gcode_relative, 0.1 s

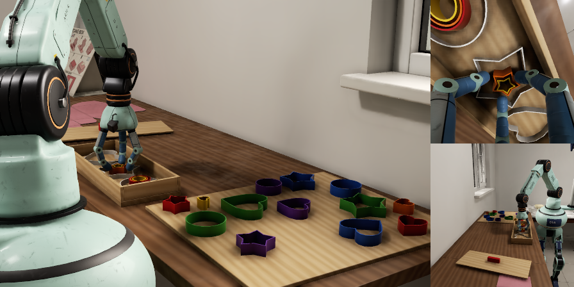R 385 -337 882, -1 3 -100, 90 44 1, 43, tips 0 -29 147, 26 15 147, -25 15 146. Base. Camera -955 249 1325, 81 -53 -26, -54 -84 0

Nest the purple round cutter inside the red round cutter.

G91 G1 X-4.8 Y-4.0 Z11.6 A0.0 B0.0 C-0.2 S42.6
